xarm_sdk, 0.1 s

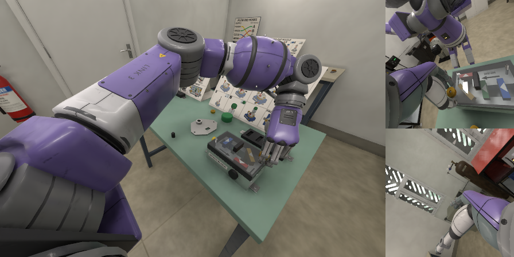R 454 -298 495, 96 28 5, 28 -95 -11, 96, tips 15 -12 123, 21 106 124, 4 106 125, -13 107 122. L 490 124 90, 0 1 -100, 89 46 0, 33, tips 15 -22 125, 24 -71 125, 6 -71 125, -10 -41 64. Base. Head 49 37. Camera 169 66 375, 52 60 -61, 76 -65 0
right.set_servo_cartesian([454.1, -298.0, 495.3, -67.3, -83.1, -96.5])
right.set_gripper_position(850)
right.move_thumb(14.9, -12.0, 123.1)
right.move_index(21.1, 105.6, 124.2)
right.move_middle(3.9, 106.3, 125.3)
right.move_ring(-12.5, 106.7, 121.6)
left.set_servo_cartesian([489.7, 124.1, 89.7, 179.7, -0.2, 117.5])
left.set_gripper_position(296)
left.move_thumb(15.0, -22.5, 124.6)
left.move_index(24.0, -70.7, 125.3)
left.move_middle(6.3, -71.1, 125.3)
left.move_ring(-9.8, -40.8, 63.6)
base.move(0.0, 0.0, 0.0)
head.move(49.5, 37.5)

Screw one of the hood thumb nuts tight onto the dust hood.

right.set_servo_cartesian([453.7, -298.1, 495.8, -67.0, -83.1, -96.9])
left.set_servo_cartesian([488.5, 124.1, 90.2, 179.8, 0.0, 145.2])
left.set_gripper_position(293)
left.move_thumb(14.8, -22.8, 124.3)
left.move_index(24.1, -70.4, 125.3)
left.move_middle(6.3, -70.5, 125.2)
left.move_ring(-9.9, -40.6, 65.0)
base.move(-0.1, 0.2, 0.0)
